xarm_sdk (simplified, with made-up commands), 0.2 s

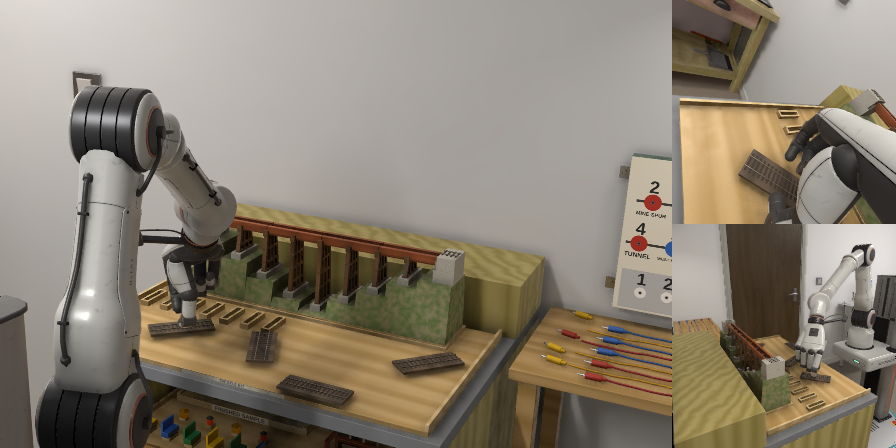R 579 256 897, 0 0 -100, 70 72 0, 32, tips 23 29 161, 22 104 162, 9 62 106, -14 57 94, -31 55 85. Base. Camera -714 -717 1597, 85 43 -30, 46 -89 3
arm.set_servo_cartesian([578.8, 256.4, 896.9, 179.9, -0.2, 135.9])
arm.set_gripper_position(202)
arm.move_thumb(22.5, 29.4, 160.5)
arm.move_index(22.3, 104.0, 161.7)
arm.move_middle(8.8, 62.2, 105.6)
arm.move_ring(-14.0, 56.7, 93.6)
arm.move_little(-30.6, 55.4, 84.5)
base.move(0.0, 0.0, 0.0)

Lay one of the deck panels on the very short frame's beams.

arm.set_servo_cartesian([578.8, 255.9, 888.0, 179.9, -0.1, 136.1])
arm.set_gripper_position(200)
arm.move_thumb(22.5, 29.6, 160.3)
arm.move_middle(8.8, 62.3, 105.6)
arm.move_ring(-14.1, 56.9, 93.6)
arm.move_little(-30.3, 55.3, 84.5)
base.move(0.0, -0.1, 0.0)
